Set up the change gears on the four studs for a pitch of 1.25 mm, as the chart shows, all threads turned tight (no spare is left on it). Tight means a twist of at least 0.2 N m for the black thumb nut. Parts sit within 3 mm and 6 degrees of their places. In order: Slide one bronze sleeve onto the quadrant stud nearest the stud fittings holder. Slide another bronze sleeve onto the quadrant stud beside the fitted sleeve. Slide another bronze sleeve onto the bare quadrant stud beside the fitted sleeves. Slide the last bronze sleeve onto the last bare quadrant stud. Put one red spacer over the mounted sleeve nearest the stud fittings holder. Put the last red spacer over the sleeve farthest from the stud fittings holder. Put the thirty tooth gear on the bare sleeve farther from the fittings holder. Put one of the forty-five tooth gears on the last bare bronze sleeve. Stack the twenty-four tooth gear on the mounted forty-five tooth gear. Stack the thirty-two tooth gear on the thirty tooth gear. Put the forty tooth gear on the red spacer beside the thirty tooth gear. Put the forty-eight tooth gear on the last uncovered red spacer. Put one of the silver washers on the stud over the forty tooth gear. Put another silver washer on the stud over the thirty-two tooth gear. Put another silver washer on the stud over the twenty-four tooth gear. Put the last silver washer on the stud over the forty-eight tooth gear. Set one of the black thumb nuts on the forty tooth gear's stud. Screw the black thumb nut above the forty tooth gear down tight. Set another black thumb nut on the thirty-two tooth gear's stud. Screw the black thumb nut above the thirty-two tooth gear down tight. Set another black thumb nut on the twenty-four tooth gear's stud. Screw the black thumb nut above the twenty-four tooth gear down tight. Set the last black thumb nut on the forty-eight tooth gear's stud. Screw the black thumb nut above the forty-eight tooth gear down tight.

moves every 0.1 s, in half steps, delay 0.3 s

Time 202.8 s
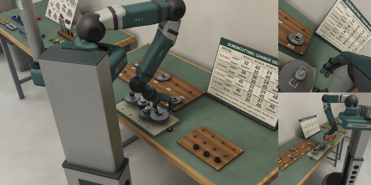C534 R505770603502600501595498531041t515519624i524574625m507574625e521642604

R565514414498532499500
R565516414498528499500
R563522418498526499500
R558526424500522500500
R545522437500516500500
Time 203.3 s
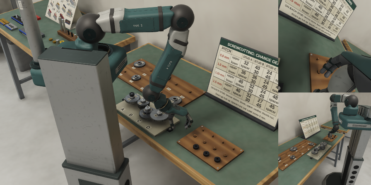C534 R522774580502600500600498498041t515519624i524574625m507574625e525640577

R529516456498510499500
R513508478
R504502493
hold
hold
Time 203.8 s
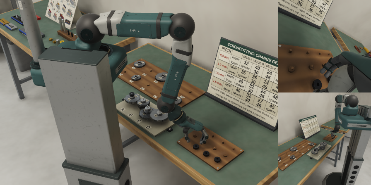C534 R535780562502600500598498480041t515519624i524574625m507574625e523641561

hold
hold
hold
R497500501
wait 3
R502514501
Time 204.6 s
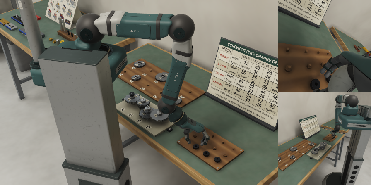C534 R536780562502600499598498480041t515519624i524574625m507574625e523642560

R503526499502502501500
R500530500
R500526500
R498516499
hold
R500500500
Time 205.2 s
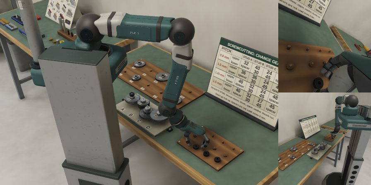C534 R536785562502600500598498479041t515519624i524574625m507574625e523646560

Rt500505500i500495500m500495500
hold
Ri500495500m500495500
Rt500503500i500495500m500495500
Rt500503500i500495500m500495500
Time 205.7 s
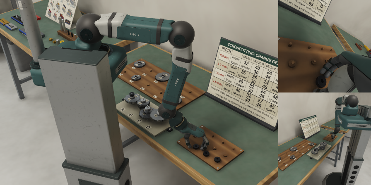C534 R536787562502600500598498479036t515521624i524572625m507572625e523648560

Ri500495500m500495500
Rt500503500i500495500m500495500
Rt500503500i500495500m500495500
Rt500499500i500499500m500495500
Rt500504499i500498499m500499499
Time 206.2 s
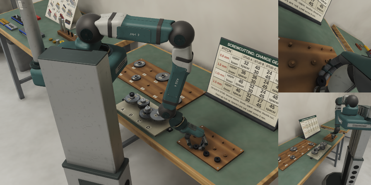C534 R536787562502600500598498479024t515526624i524565625m507564625e523648560

Rt501512497i499495498m499496498
Rt502518496i499492498m499494497
Rt501514497i499494499m500495498
Rt501513497i499493498m500493497
Ri498492497
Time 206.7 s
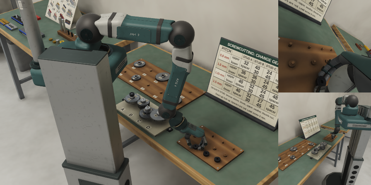C534 R536787562502600500598498479020t515527624i524562625m506562625e523648560

Rt501514496
hold
R500498500t501515496
R500486500i499492498
R498472504500498500500t501516495m500493497
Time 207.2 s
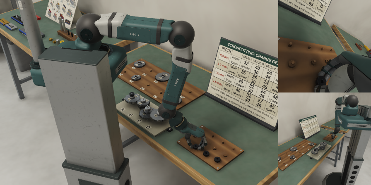C534 R536787562502600500598498479019t515528624i523562625m506562625e523648560

R484460523500494500500
R466458546500488500500i499491497m500492497
R454464566500482500500t501517495i498490497
R446472578500476500500t501518495
R441476582500474500500
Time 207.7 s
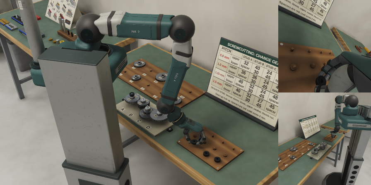C534 R533780565502600500598498482019t515528624i524562626m507562625e524643562

R440478584500472500500
R442478585500470500500
R442478585502468501500
R442478585502466501500
R444478582500466500500
